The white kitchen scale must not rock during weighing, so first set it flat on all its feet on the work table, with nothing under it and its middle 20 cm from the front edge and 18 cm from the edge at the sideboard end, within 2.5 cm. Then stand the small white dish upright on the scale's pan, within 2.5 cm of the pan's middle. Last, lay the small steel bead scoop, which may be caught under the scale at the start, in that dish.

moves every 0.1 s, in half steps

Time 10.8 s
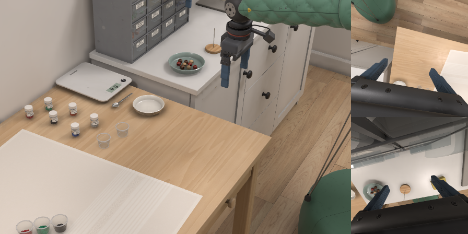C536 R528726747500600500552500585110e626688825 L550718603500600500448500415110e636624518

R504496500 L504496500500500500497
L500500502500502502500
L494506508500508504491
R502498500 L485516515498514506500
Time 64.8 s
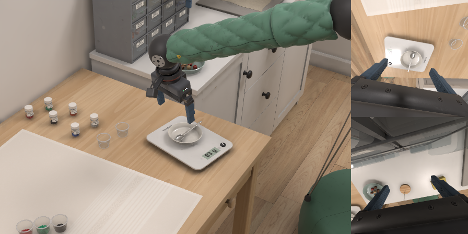C536 R528726747500600500552500585110e626688825 L509739588516598515431500572110e603629528

L491468482
L496484492
hold
hold
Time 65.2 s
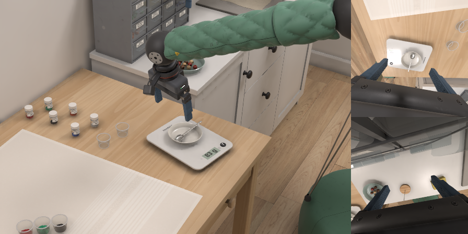C536 R528726747500600500552500585110e626688825 L507735586516598515431500572110e604629528

hold
hold
hold
hold
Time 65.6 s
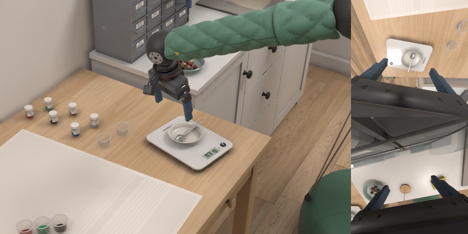C536 R528726747500600500552500585110e626688825 L507735586516598515431500572110e604628528

hold
hold
hold
hold
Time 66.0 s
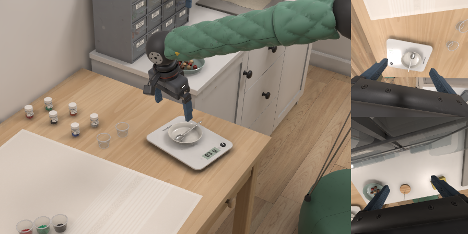C536 R528726747500600500552500585110e626688825 L507735586516598515431500572110e604628528

done
